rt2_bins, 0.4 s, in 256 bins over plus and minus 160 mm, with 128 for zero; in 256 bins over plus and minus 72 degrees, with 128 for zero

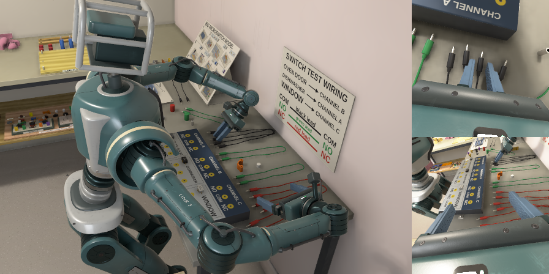R 404 -327 991, -16 92 -36, 98 17 0, 110. L 445 201 836, -65 0 -76, 1 100 -1, 23. Base. Camera -98 -1016 1750, 31 76 -57, 93 -35 3

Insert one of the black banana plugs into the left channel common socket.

0 128 128 128 128 128 128 0 128 128 128 128 128 128 254 128 128 128
